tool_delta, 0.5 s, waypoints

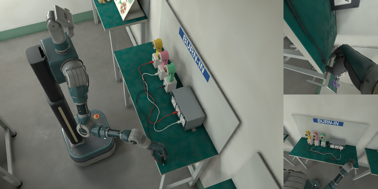R 110 1564 543, 29 70 -65, 93 -5 36, 15, tips 16 26 124, 15 68 125, 7 44 74, -10 40 66, -21 39 60. Base. Camera 2396, 0 84 54, 100 0 0

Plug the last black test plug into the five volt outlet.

R514501512499500499501t500500500i499499500m500500500r500500498l501500499 B500500500
